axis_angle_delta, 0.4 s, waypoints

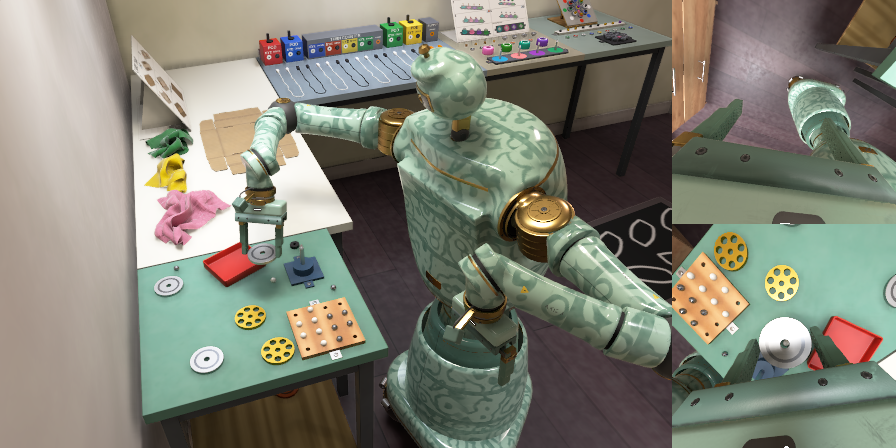R 524 -192 123, 21 24 -95, 76 -65 0, 71. L 313 320 136, -9 0 -100, 0 -100 0, 110. Base. Camera 843 780 924, -38 -71 -59, -87 50 -4

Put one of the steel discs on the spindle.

right position: -10.3 -0.6 -1.7; rotation: 0.00 0.01 1.00 6.3; gripper: 6.1
left position: 0.0 0.0 0.0
